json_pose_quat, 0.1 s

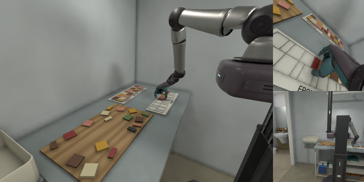R 458 -328 835, 1 0 -100, 100 1 1, 40, tips 15 9 125, 15 84 126, 7 43 69, -10 41 60, -22 40 54. Base. Camera 211 548 1212, 44 -83 -35, -88 -48 2
{"arm": {"position": [0.458, -0.328, 0.835], "rotation": [0.001, 0.704, 0.710, 0.003], "gripper": 0.040, "thumb": [0.015, 0.009, 0.125], "index": [0.015, 0.084, 0.126], "middle": [0.007, 0.043, 0.069], "ring": [-0.010, 0.041, 0.060], "little": [-0.022, 0.040, 0.054]}, "base": [0.000, 0.000, 0.000]}

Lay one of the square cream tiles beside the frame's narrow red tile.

{"arm": {"position": [0.470, -0.307, 0.858], "rotation": [0.000, 0.695, 0.719, 0.003], "gripper": 0.039, "thumb": [0.016, 0.009, 0.125], "middle": [0.007, 0.043, 0.073], "ring": [-0.010, 0.041, 0.065], "little": [-0.021, 0.039, 0.058]}}
